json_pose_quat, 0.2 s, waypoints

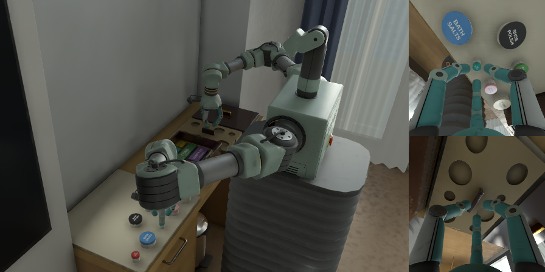R 463 -300 73, 0 0 -100, 0 -100 0, 26, tips 0 -21 147, 18 10 147, -18 10 147. L 357 301 65, 0 0 -100, 100 3 0, 29, tips 0 23 147, 19 -11 146, -19 -11 147. Base. Camera -150 1165 985, 34 -78 -52, -90 -42 5
{"right": {"position": [0.463, -0.300, 0.073], "rotation": [0.002, 1.000, -0.001, -0.001], "gripper": 0.026, "thumb": [0.000, -0.021, 0.147], "index": [0.018, 0.010, 0.147], "middle": [-0.018, 0.010, 0.147]}, "left": {"position": [0.357, 0.301, 0.065], "rotation": [0.002, -0.697, -0.718, 0.000], "gripper": 0.029, "thumb": [0.000, 0.023, 0.147], "index": [0.019, -0.011, 0.146], "middle": [-0.019, -0.011, 0.147]}, "base": [0.000, 0.000, 0.000]}

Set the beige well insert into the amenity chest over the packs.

{"right": {"position": [0.464, -0.300, 0.048], "rotation": [0.002, 1.000, -0.008, -0.001], "thumb": [0.000, -0.022, 0.147]}, "left": {"position": [0.356, 0.302, 0.065], "thumb": [0.000, 0.023, 0.146], "index": [0.020, -0.011, 0.147], "middle": [-0.019, -0.012, 0.147]}}
